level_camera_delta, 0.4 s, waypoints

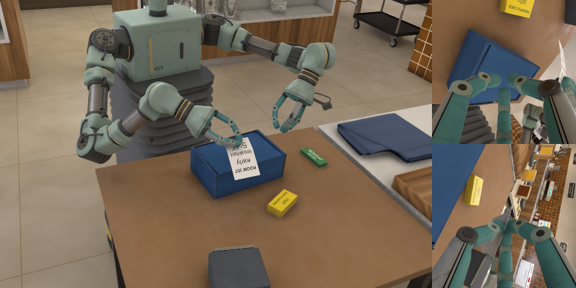R 83 627 945, 87 40 -27, 22 -82 -53, 0, tips 0 -6 147, 6 4 146, -5 6 146. L 228 645 1065, -43 80 -42, 12 -41 -90, 11, tips 0 14 146, 12 -7 147, -12 -7 146. Base. Camera 815, 2 56 83, 100 -4 0

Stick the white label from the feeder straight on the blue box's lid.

R507505599500497500500t500509495i491494494m508492494 L500500499500500500501t500500500i500500500m500500500 B500501500
